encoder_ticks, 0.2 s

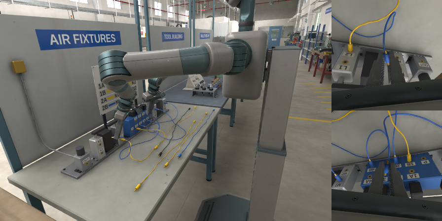R joints 82 14 -102 97 -120 84 -70, 639 -18 976, 33 -13 -94, 37 93 0, 13. L joints 93 46 -122 108 -121 61 -85, 641 318 960, 33 12 -94, -37 93 0, 13. Torso joints 855. Base. Camera -47 1017 1448, 44 -83 -35, -89 -45 -5
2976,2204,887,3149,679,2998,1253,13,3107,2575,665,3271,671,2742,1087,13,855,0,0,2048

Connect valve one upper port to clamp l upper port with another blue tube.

2975,2178,875,3127,667,2946,1150,0,3100,2527,672,3272,665,2717,1020,0,855,0,0,2048
